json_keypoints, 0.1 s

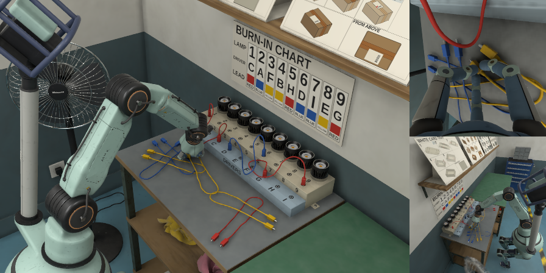R 505 160 20, 18 48 -86, -32 -79 -52, 9, tips 0 -7 142, 15 4 145, -15 4 145. Base. Camera -354 -1086 1161, 49 65 -57, 80 -60 0
{"arm": {"points": [483.5, 102.4, 122.3, 510.2, 172.0, 27.2, 500.7, 148.8, 12.0], "thumb": [0.0, -7.3, 141.6], "index": [14.7, 3.7, 144.9], "middle": [-15.0, 4.3, 144.9]}, "base": [0.0, 0.0, 0.000]}

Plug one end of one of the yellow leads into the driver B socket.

{"arm": {"points": [483.5, 102.4, 127.3, 510.5, 172.9, 32.7, 500.3, 147.9, 16.4], "thumb": [0.0, -8.7, 142.4], "index": [15.4, 4.5, 145.0], "middle": [-15.7, 5.1, 145.0]}, "base": [0.1, 0.0, 0.000]}
